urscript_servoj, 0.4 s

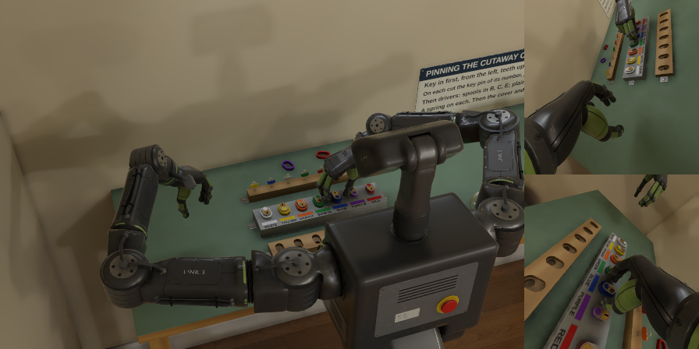R joints 96 36 -106 88 130 -48 -55, 488 -54 851, 0 9 -100, 0 100 9, 37, tips 15 21 124, 24 72 125, 6 73 125, -10 40 66, -22 39 60. L joints 99 77 -87 99 114 -71 -33, 450 340 953, -1 0 -100, -58 81 1, 50, tips 15 -15 125, 24 -79 125, 6 -80 126, -10 -40 66, -21 -39 59. Torso joints 317. Base. Camera -745 488 1998, 75 -20 -63, -29 -96 -4
servoj([1.6710, 0.6236, -1.8453, 1.5424, 2.2651, -0.8362, -0.9664]) # right
rq_move(157) # right
set_thumb([0.015, 0.021, 0.124]) # right
set_index([0.024, 0.072, 0.125]) # right
set_middle([0.006, 0.073, 0.125]) # right
set_ring([-0.010, 0.040, 0.066]) # right
set_little([-0.022, 0.039, 0.060]) # right
servoj([1.7345, 1.3415, -1.5194, 1.7294, 1.9845, -1.2341, -0.5744]) # left
rq_move(123) # left
set_thumb([0.015, -0.015, 0.125]) # left
set_index([0.024, -0.079, 0.125]) # left
set_middle([0.006, -0.080, 0.126]) # left
set_ring([-0.010, -0.040, 0.066]) # left
set_little([-0.021, -0.039, 0.059]) # left
set_torso([0.317])
set_base([0.000, 0.000, 0.0000])

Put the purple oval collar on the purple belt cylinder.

servoj([1.7474, 0.5655, -1.8800, 1.5279, 2.2227, -0.8968, -0.8725]) # right
rq_move(159) # right
set_index([0.024, 0.073, 0.125]) # right
servoj([1.7342, 1.3410, -1.5197, 1.7299, 1.9839, -1.2336, -0.5735]) # left
rq_move(124) # left
set_thumb([0.015, -0.015, 0.124]) # left
set_base([0.000, 0.000, -0.0001])
